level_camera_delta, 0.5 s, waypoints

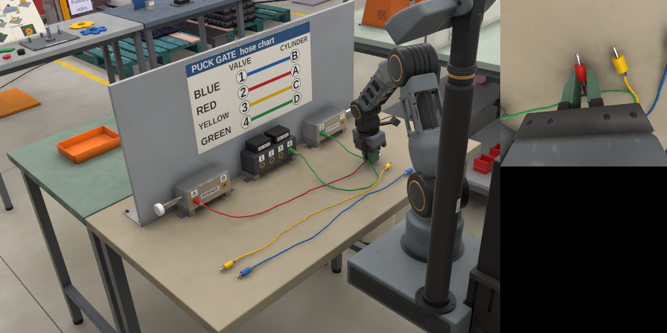R 317 886 1535, 13 99 9, 55 0 -84, 14. Base. Camera 911, -4 50 87, 100 9 0

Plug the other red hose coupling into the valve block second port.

R467450490500465500486 B500500500
